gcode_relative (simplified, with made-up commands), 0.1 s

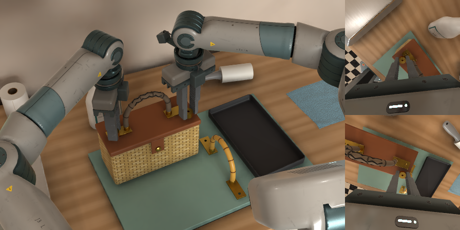R 719 -101 1005, 0 0 -100, 26 -96 0, 24. L 717 98 1015, 0 0 -100, 88 -47 0, 24. Base. Camera -176 278 2018, 64 -24 -73, -37 -93 -2

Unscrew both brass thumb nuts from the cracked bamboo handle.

T1 G91 G1 X-0.6 Y-0.2 Z-2.3 A0.0 B0.0 C0.0 S0.0
T2 G91 G1 X-2.8 Y-0.5 Z-2.9 A0.0 B0.0 C-5.7 S0.0
